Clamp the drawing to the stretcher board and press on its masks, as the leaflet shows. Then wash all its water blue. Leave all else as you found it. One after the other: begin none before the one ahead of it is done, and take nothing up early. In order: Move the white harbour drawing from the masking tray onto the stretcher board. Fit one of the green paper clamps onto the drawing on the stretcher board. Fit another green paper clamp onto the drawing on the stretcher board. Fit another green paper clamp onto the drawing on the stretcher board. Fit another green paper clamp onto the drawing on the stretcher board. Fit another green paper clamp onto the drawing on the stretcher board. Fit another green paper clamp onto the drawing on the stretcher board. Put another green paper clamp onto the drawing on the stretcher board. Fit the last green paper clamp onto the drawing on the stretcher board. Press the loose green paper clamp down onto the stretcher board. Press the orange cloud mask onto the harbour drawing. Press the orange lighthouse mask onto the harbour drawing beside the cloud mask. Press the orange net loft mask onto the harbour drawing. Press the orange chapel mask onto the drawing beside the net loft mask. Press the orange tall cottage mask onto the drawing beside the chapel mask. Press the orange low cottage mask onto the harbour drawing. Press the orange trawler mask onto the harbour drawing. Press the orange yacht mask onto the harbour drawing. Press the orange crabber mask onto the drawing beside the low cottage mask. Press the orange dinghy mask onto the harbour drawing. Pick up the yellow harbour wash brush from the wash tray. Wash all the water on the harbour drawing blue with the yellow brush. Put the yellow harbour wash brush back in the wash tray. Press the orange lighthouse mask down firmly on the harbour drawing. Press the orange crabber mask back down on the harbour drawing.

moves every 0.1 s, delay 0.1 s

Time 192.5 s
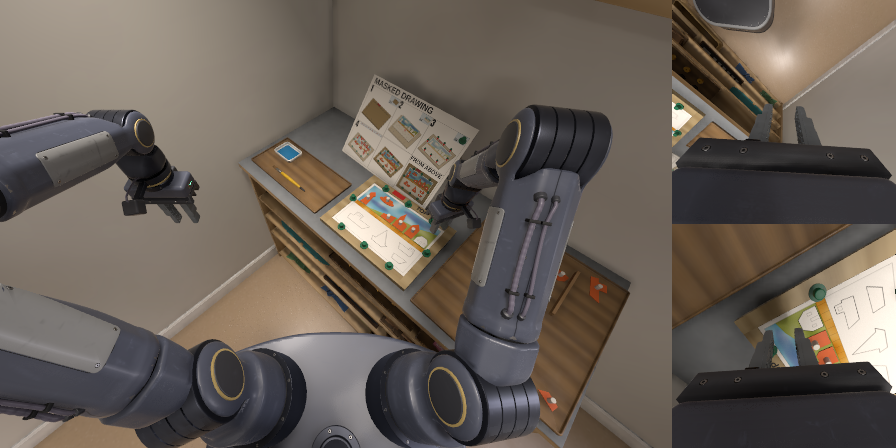C558 R584678359500600500409500459028e569559312 L416629337500600500400500500030e417538265 E500556

R553502481500489500500
R553501481500489500500
R554501481500488500500
R554501481500488500500e529507490
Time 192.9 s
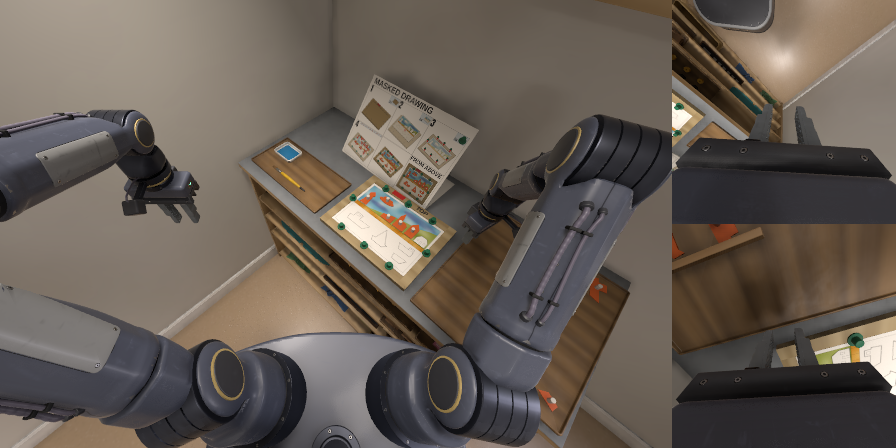C558 R605679352500600500416500446028e581560308 L416629337500600500400500500030e417538265 E500556

R553501481500489500500
R553501482500489500500
R555502481500488500500
R554502481500488499500
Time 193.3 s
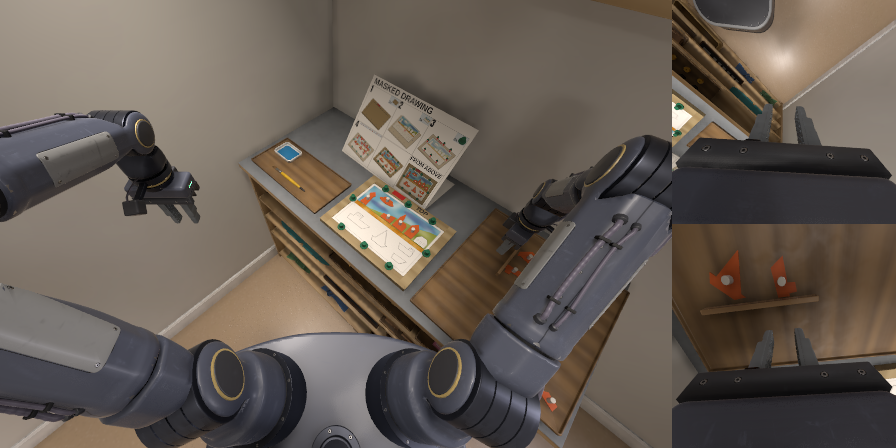C558 R627680345499600500426499433028e594564303 L416629337500600500400500500030e417538265 E500556

R554501481501488499500
R553501481501488500500
R553501481500489500500
R552501482500489500500
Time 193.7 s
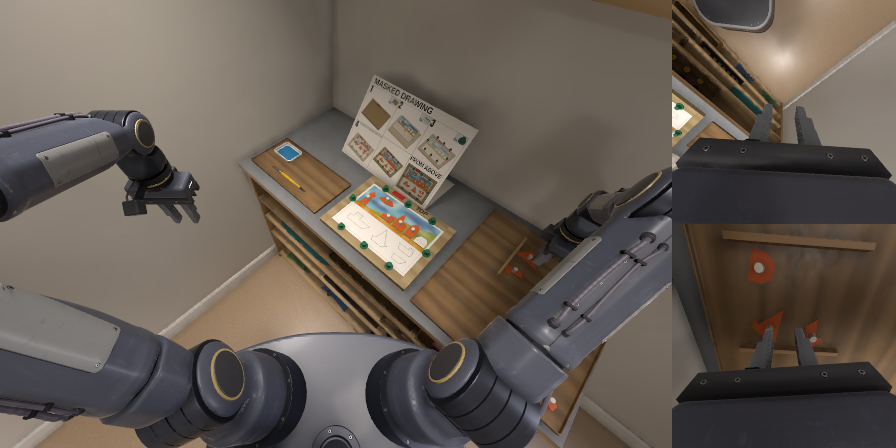C558 R650681337500600500439500421028e606570297 L416629337500600500400500500030e416538265 E500556

R545501484500490500500
R534501487500492499500
R518500493
R506499497
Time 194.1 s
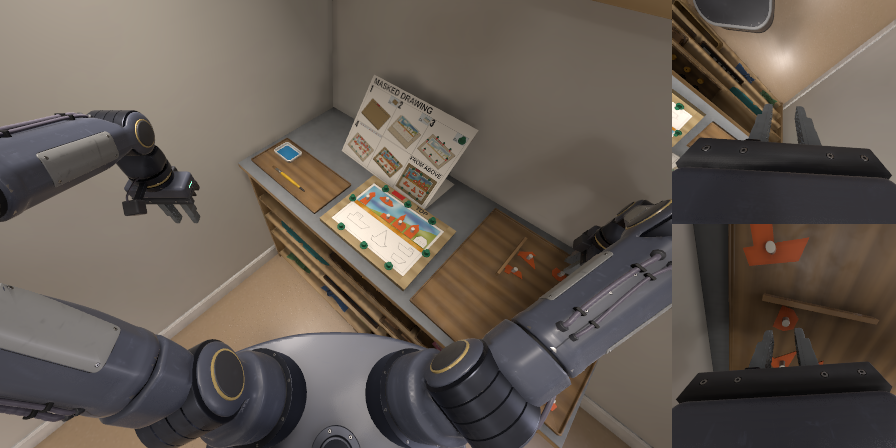C558 R668682331500600499451499413028e615580293 L416629337499600500400499500030e416539265 E500556

hold
R499499499
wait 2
R498499500
hold
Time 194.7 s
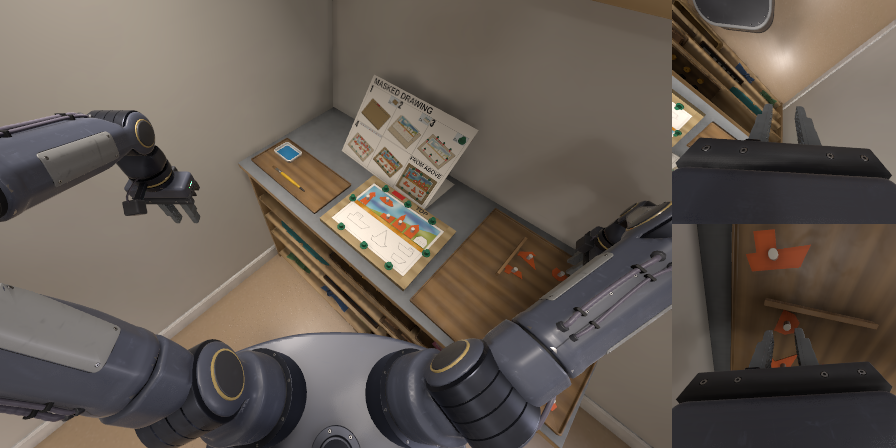C558 R669682331500600500450500413028e615580293 L416629337499600500400499500030e416539265 E500556

hold
R499498499
hold
hold
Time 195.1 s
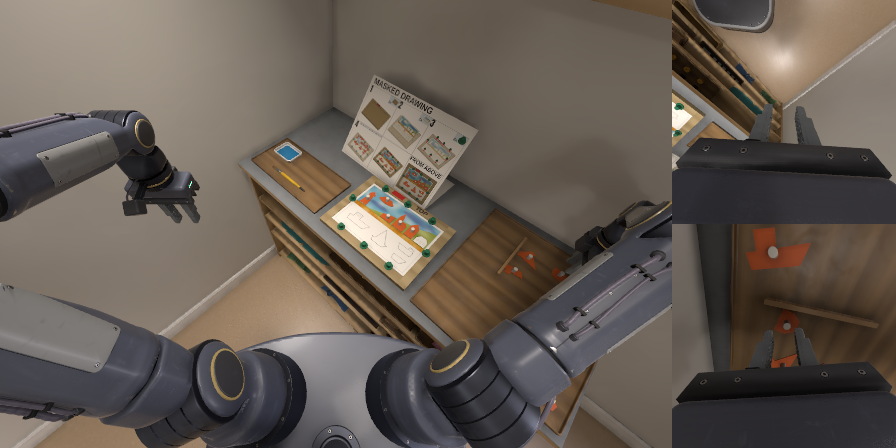C558 R668682331500600500450500413028e615580293 L416629337499600500400499500030e416539265 E500556

R499507498
R498515496
R497519496
R498517497
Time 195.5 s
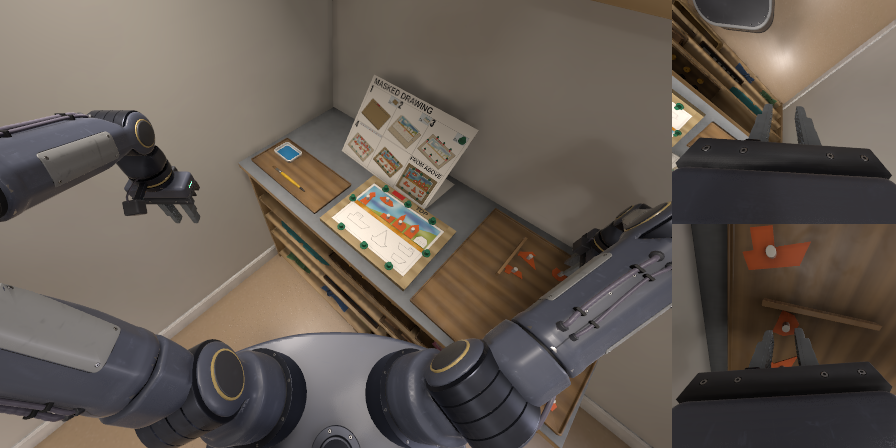C558 R668685330500600499450500413028e616581293 L416629337499600500400499500030e416539265 E500556

R499514498
R499511499
R499505500
R499501499
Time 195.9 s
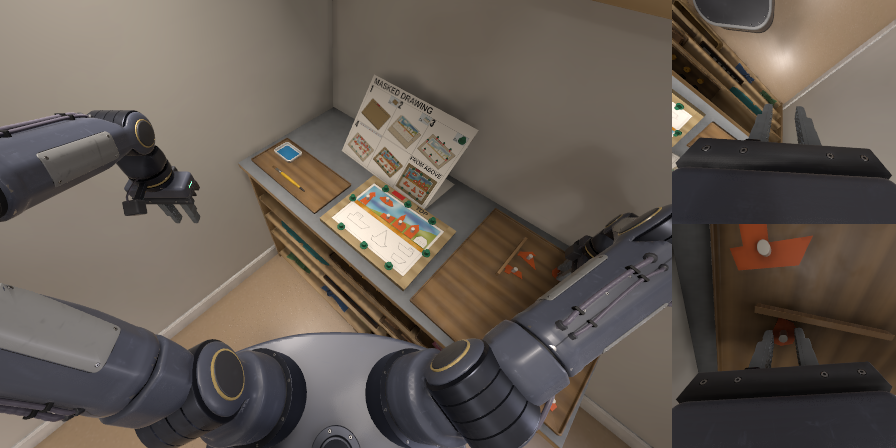C558 R667692330500600499450500413028e617585294 L416629337499600500400499500030e416539265 E500556

hold
R499499499501500500472
hold
hold
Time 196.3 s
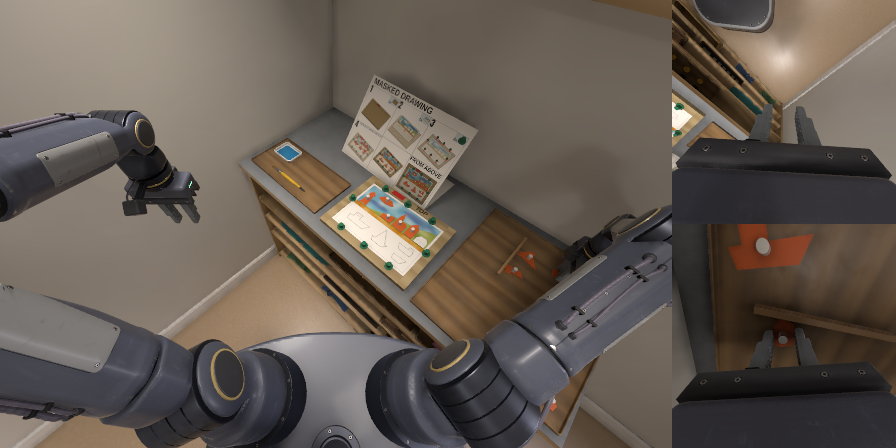C558 R667693330500600500450500413028e617585294 L416629337499600500400499500030e416539265 E500556

hold
hold
hold
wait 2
R500487499
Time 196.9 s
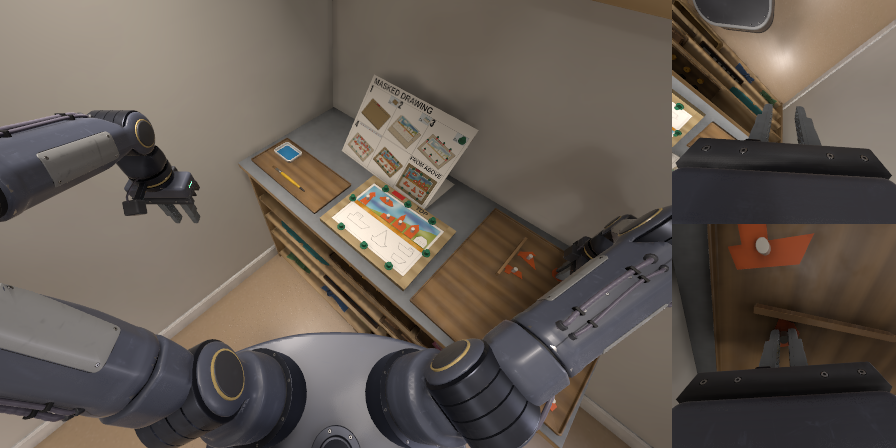C558 R667692330500600500450500413011e617585294 L416629337499600500400499500030e416539265 E500556

R499474499
R492465501500505500500
R483468504500513501500
R468478508500526501500e477474509
